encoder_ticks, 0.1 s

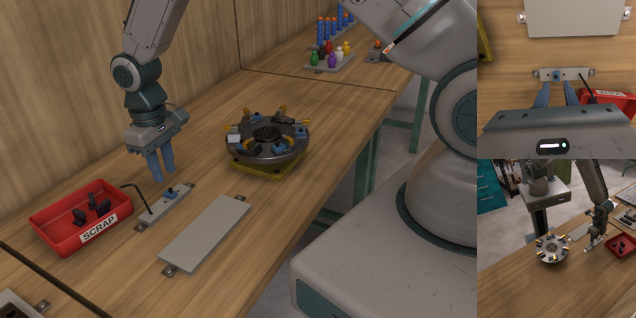R joints -13 47 6 97 -8 38 5, 571 163 79, -2 0 -100, -31 95 0, 28. Torso joints 579. Base. Camera -51 444 525, 66 -51 -55, -66 -75 -10
1900,2581,2121,3152,1963,2475,2109,28,579,0,0,2048

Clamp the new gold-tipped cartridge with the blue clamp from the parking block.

1899,2604,2118,3153,1960,2448,2109,28,579,0,0,2048
